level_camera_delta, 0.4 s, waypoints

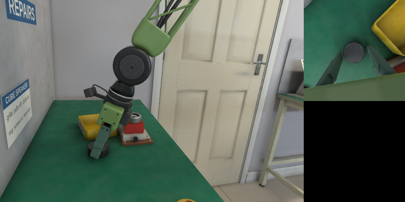R -121 283 492, -33 94 1, 3 0 100, 72. Camera 302, 2 28 96, 100 -8 0

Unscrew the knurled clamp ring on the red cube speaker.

R507442509495526492500
